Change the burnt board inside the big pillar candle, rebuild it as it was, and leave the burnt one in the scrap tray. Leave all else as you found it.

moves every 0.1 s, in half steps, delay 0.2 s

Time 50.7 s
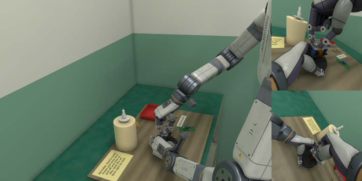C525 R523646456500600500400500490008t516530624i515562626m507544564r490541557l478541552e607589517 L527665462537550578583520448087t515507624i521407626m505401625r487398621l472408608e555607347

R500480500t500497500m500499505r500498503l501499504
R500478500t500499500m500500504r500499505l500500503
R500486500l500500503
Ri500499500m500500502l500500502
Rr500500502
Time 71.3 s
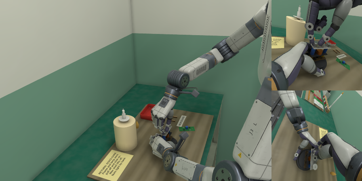C525 R523644455500600501437501422002t517535625i515559626m507543574r490540566l479539559e599578524 L527665462537550578583520447086t515506624i521407626m505400625r488397621l472407608e554607347

R494510506498396501500t492502499
R493508504497386499500i500497499 Lt501498501r500502501l499500500
R494508502497380499500i500496499
R493508500500378500500i500495499
R494508499500374500500e406482416
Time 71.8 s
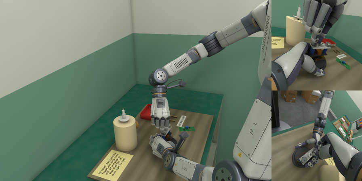C525 R523644456500600500519500402002t514536625i515561626m507543574r490540566l479539559e581573517 L527665462537550578582520447087t515506624i521407626m505401625r488397621l471407608e554607347

R496508498500372500500t495501499i501494499e410476411 Lr500501500l501501500
R496508498499372498500e419472410
R498508497499374498500e430470415
R498508497499376498500t497502499i501495498e442472423
R498506494499382498500t497503499i500495498
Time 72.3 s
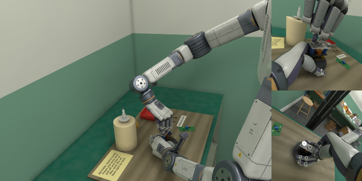C525 R522644457500600500594500467002t513534624i516559626m507543574r490540566l479539559e562567498 L527665462537550578582521447087t516507624i521407626m505402625r488398621l472408608e554607347

R500496493501420497500t498503499
R503488493
R502490496500490500500t498504499
R500494500t502501500i500501500 Lt499496501
R500498500t503499501i499503501
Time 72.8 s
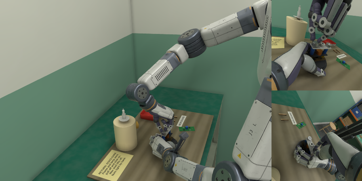C525 R522643456500600500598500522000t511536624i516555624m507543574r490540566l479539559e556563491 L527665462537550578583521447088t516508624i521407626m505402625r488398621l473408608e554607346

Rt503498501i499504501
hold
R500500500499524498500
R500502500499570498500t501500500
R501502502500606500500e532520549
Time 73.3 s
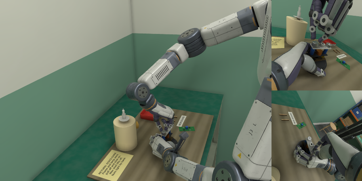C525 R522643456500600500598500518001t514535624i516558625m507543574r490540566l479539559e556563491 L527665462537550578583520447088t516508624i521407626m505402625r488398621l473408608e554607347

R501502502500620500500
R500500500498622501500
R500500500498622501500e570520585
R500498500498622501500
R500500500498624501500
